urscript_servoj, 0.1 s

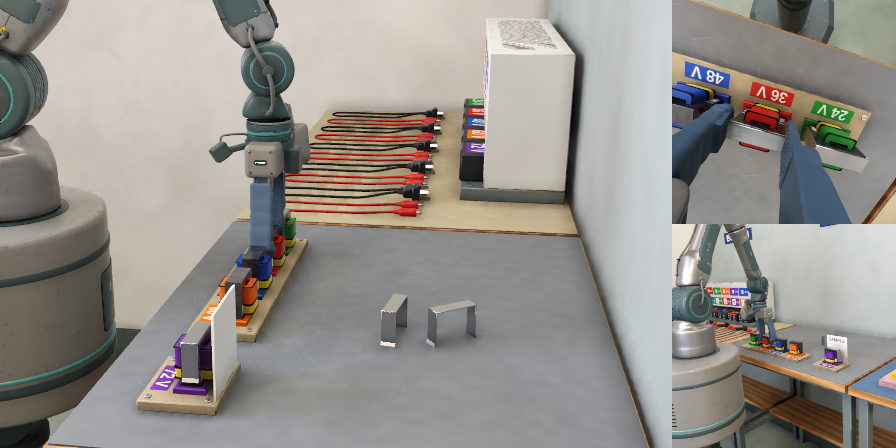R joints 12 23 134 -3 22 15, 404 -81 50, 1 -2 -100, 39 92 -2, 60. Torso joints 162. Camera 152 -1392 481, 25 92 -29, 97 -26 0
servoj([0.2019, 0.3966, 2.3387, -0.0544, 0.3922, 0.2539])
rq_move(84)
set_torso([0.162])

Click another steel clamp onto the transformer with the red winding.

servoj([0.2090, 0.3830, 2.3391, -0.0247, 0.4048, 0.2182])
rq_move(169)
